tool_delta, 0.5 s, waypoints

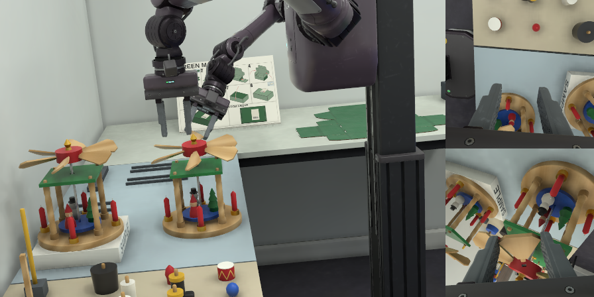R -111 435 1810, -37 66 -65, 87 50 1, 46. L -128 326 1384, 0 100 0, -100 0 -2, 40. Base. Camera 649, -2 26 96, 100 9 0

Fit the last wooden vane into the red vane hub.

R484498506499506498489 L500500500 B500500500
